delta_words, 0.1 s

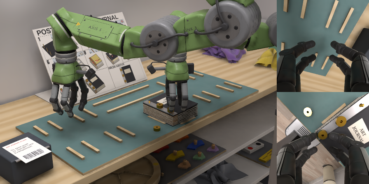R 109 549 1223, 0 100 0, -9 0 100, 27, tips 19 -21 146, 18 22 147, -18 21 147, -18 -21 147. L -209 516 1132, 0 100 0, -48 0 -88, 32, tips 18 24 147, 18 -24 146, -18 -24 147, -18 24 146. Base. Camera 626, -1 38 92, 100 2 0

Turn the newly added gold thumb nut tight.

R left 2 down 5 away 6 ccw 21 close 1t500501500i500500500m500499500r500500500 L right 0 tipaway 0t500499500i500499501m500500500r500499500 B500500500
